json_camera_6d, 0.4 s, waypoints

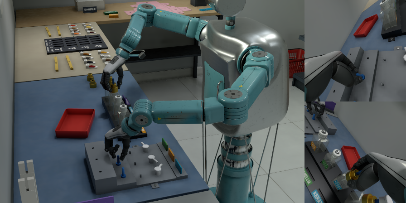R -166 -60 1758, 1 90 44, -83 25 -50, 27, tips 14 25 124, 24 67 125, 6 67 125. L -119 188 1410, 0 90 43, 92 17 -36, 6, tips 15 -31 125, 15 -62 125, 7 -44 74. Base. Camera 839, 0 -90 -43
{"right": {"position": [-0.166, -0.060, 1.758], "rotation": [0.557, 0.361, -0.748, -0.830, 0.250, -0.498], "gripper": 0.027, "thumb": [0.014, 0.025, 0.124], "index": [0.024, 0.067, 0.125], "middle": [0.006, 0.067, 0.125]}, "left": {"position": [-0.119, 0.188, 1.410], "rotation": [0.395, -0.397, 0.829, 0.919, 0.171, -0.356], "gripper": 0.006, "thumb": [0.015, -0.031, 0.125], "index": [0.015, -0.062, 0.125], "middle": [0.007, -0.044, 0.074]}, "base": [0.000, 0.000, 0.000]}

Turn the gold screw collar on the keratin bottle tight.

{"right": {"position": [-0.167, -0.060, 1.757], "rotation": [-0.247, 0.422, -0.872, -0.969, -0.105, 0.224], "gripper": 0.012, "thumb": [0.018, 0.056, 0.113], "index": [0.021, 0.051, 0.120], "middle": [0.005, 0.053, 0.119]}, "left": {"position": [-0.119, 0.188, 1.410], "rotation": [0.395, -0.397, 0.829, 0.919, 0.171, -0.356], "gripper": 0.006, "thumb": [0.015, -0.032, 0.125], "index": [0.015, -0.062, 0.125], "middle": [0.007, -0.044, 0.075]}, "base": [0.000, 0.000, 0.000]}
